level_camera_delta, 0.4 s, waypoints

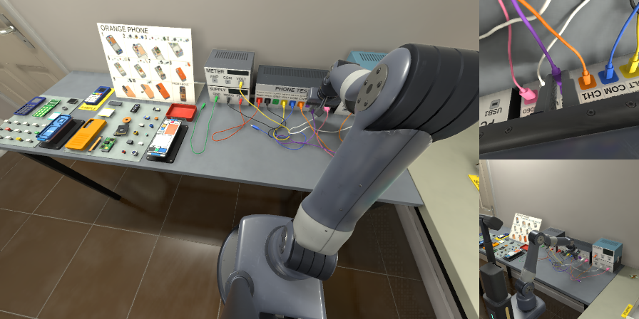R 319 466 556, 7 91 41, -99 0 17, 10. Base. Camera 1355, 0 84 54, 100 0 0

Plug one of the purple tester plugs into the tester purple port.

R500520516500497500490 B500500500
